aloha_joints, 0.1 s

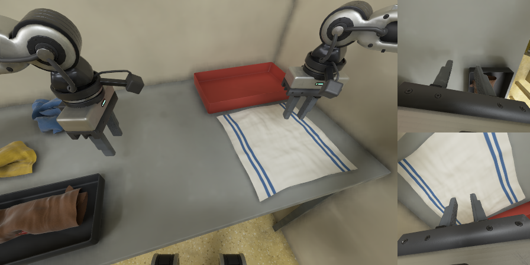R joints 109 52 -111 101 -80 82 -132, 453 -254 111, 0 0 -100, 4 100 0, 28. L joints 107 54 -102 125 -82 86 -19, 353 192 121, 0 0 -100, -100 -3 0, 45. Torso joints 347. Base. Head 0 49. Camera 118 1 417, 66 0 -75, 0 -100 0
[1.859, 0.947, -1.788, 2.180, -1.426, 1.493, -0.334, 0.41, 1.895, 0.910, -1.937, 1.759, -1.399, 1.429, -2.305, 0.25, 0.347, 0.000, 0.000, 0.000, -0.001, 0.850]

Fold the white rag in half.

[1.845, 0.872, -1.779, 2.149, -1.423, 1.481, -0.269, 0.40, 1.891, 0.932, -1.943, 1.731, -1.404, 1.431, -2.228, 0.25, 0.347, 0.000, 0.000, 0.000, -0.001, 0.853]
